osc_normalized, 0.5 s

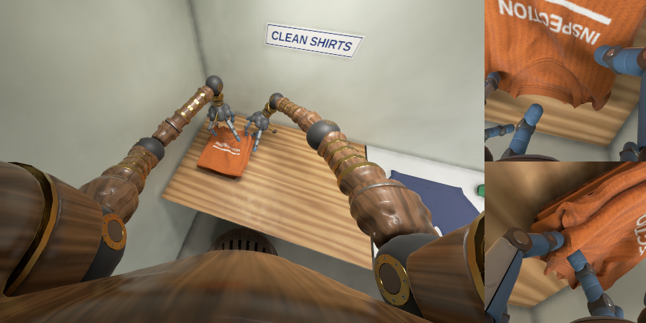R 796 18 886, -20 48 -85, -13 85 51, 14, tips 0 -16 179, 146 0 157, 0 17 179, -146 0 158. L 758 181 975, -7 -5 -100, -73 68 1, 100, tips 0 60 179, 146 0 157, 0 -60 179, -146 0 157. Base. Head 5 60. Camera 107 7 1735, 49 4 -87, 9 -100 0

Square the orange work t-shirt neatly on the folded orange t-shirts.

[0.000, -0.013, -0.019, 0.022, 0.006, 0.002, 1.00, 0.000, 0.053, 0.003, 0.000, 0.000, 0.000, 0.000, -0.059, 0.005, 0.000, 0.000, 0.000, 0.000, 0.000, 0.000, 0.000, 0.000, 0.000, -0.02, 0.000, 0.000, 0.000, 0.000, 0.000, 0.000, 0.000, 0.000, 0.000, 0.000, 0.000, 0.000, 0.000, 0.000, 0.000, 0.000, 0.000]
